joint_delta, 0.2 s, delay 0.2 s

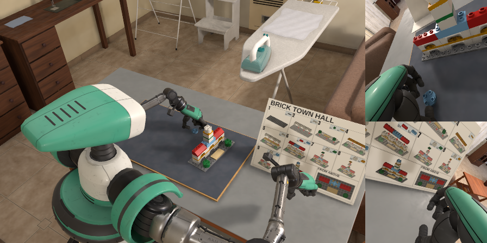R joints 70 71 -68 103 53 -61 51, 564 -354 102, 1 1 -100, 98 -22 1, 19, tips 17 23 106, 17 70 108, 6 43 74, -10 40 66, -21 39 60. L joints 47 37 -30 76 68 -70 -38, 598 241 26, 0 1 -100, -65 76 1, 26, tips 16 -19 106, 16 -75 107, 6 -44 74, -10 -40 66, -22 -39 59. Torso joints 241. Base. Camera -217 -744 1148, 46 61 -64, 75 -65 -8

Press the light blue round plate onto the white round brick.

R500500500500500500500501t500499500i500501500m500500501r500500500l500500500 L490492497480498519482498t500498500i500503500m500500500r500500501l500500500
